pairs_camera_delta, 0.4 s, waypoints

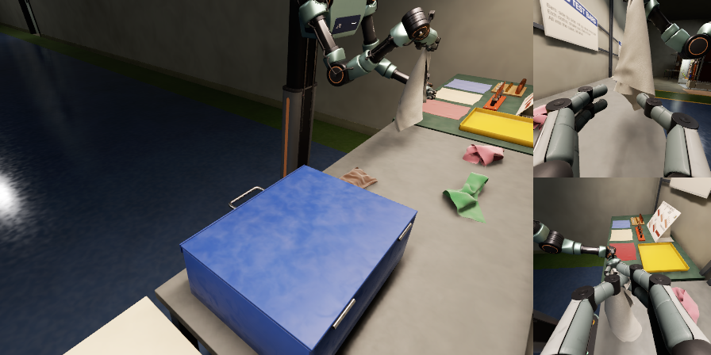R 634 -516 1221, 60 -2 80, 75 35 -56, 0, tips 0 1 143, 12 0 146, -12 3 148. L 733 -393 1475, -44 36 -82, -89 -24 38, 40, tips 0 29 145, 12 -28 146, -12 -29 146. Base. Camera 1458, 0 -84 -54

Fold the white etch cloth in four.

R: position x=+0 y=+0 z=+0 rotation rx=+0.1 ry=+0.1 rz=+0.0 thumb thumb_x=+0 thumb_y=+24 thumb_z=-17 index index_x=+0 index_y=-21 index_z=-14 middle middle_x=+0 middle_y=-26 middle_z=-16 | L: grip=-1 thumb thumb_x=+0 thumb_y=+1 thumb_z=+0 index index_x=+0 index_y=+0 index_z=+0 middle middle_x=+0 middle_y=+0 middle_z=+0 | base forward=+0 left=+0 turn_left=+0.0
